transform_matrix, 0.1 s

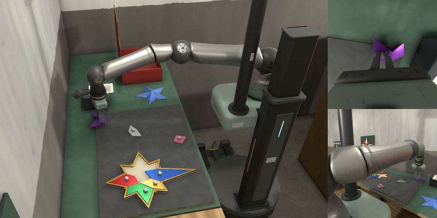R 45 743 34, -2 6 -100, 97 25 0, 14. Base. Camera -1057 666 960, 76 -15 -63, -18 -98 1
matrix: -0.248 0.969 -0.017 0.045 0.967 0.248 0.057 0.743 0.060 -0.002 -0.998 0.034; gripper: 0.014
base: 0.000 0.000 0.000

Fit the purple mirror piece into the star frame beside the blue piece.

matrix: -0.162 0.987 -0.012 0.035 0.985 0.163 0.058 0.739 0.060 -0.002 -0.998 0.060; gripper: 0.000
